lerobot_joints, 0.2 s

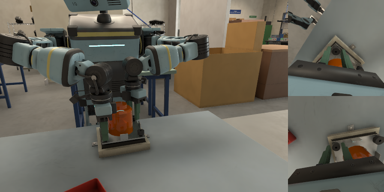R joints 114 18 -106 85 95 -76 154, 519 -66 73, 0 0 -100, -100 -3 0, 33. L joints 111 25 -102 114 -93 79 -153, 393 65 73, -1 0 -100, 88 47 -1, 33. Torso joints 460. Base. Camera 1122 -93 404, -91 26 -31, 27 96 -1
{"right_j1.pos": 113.9, "right_j2.pos": 17.9, "right_j3.pos": -105.7, "right_j4.pos": 85.1, "right_j5.pos": 95.1, "right_j6.pos": -76.0, "right_j7.pos": 154.1, "right_grip.pos": 30, "left_j1.pos": 111.2, "left_j2.pos": 25.2, "left_j3.pos": -101.9, "left_j4.pos": 113.8, "left_j5.pos": -93.0, "left_j6.pos": 79.0, "left_j7.pos": -153.2, "left_grip.pos": 30, "t1.pos": 460.1, "forward.pos": 0.0, "left.pos": 0.0, "turn_left.pos": 0.0}

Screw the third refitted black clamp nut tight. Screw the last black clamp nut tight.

{"right_j1.pos": 114.1, "right_j2.pos": 18.0, "right_j3.pos": -105.6, "right_j4.pos": 85.3, "right_j5.pos": 95.1, "right_j6.pos": -76.1, "right_j7.pos": 133.2, "right_grip.pos": 30, "left_j1.pos": 111.1, "left_j2.pos": 25.0, "left_j3.pos": -101.2, "left_j4.pos": 113.8, "left_j5.pos": -93.1, "left_j6.pos": 79.9, "left_j7.pos": -132.0, "left_grip.pos": 30, "t1.pos": 458.9, "forward.pos": 0.0, "left.pos": 0.0, "turn_left.pos": 0.0}
